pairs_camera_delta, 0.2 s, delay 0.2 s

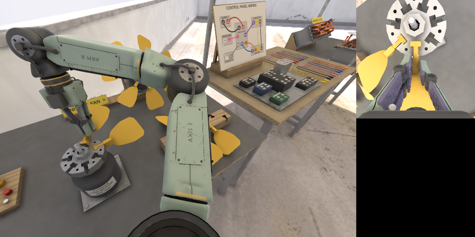R -300 32 467, 11 83 55, -99 13 1, 13. Base. Camera 558, 0 -73 -69

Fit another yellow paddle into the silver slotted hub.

position x=+1 y=+0 z=+2 rotation rx=-1.8 ry=-1.1 rz=+0.5 grip=-6
